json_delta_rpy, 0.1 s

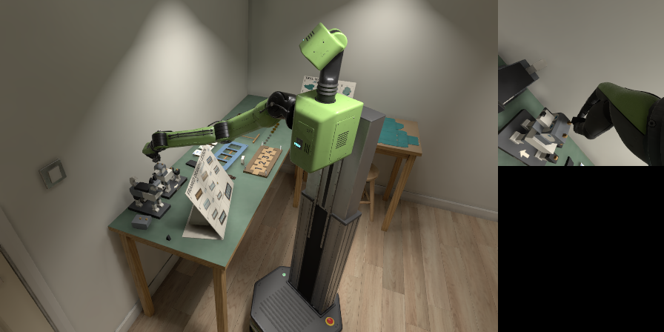R 414 -694 226, -41 -29 -86, 53 -85 3, 1, tips 16 37 124, 16 60 125, 6 45 62, -10 43 56. Base. Camera 825 597 1072, -50 -65 -57, -80 60 2

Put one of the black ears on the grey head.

{"arm": {"position": {"x": 0.0, "y": 0.0, "z": -2.0}, "rotation": {"roll": 0.4, "pitch": -0.4, "yaw": 0.1}, "grip": 0.00}}
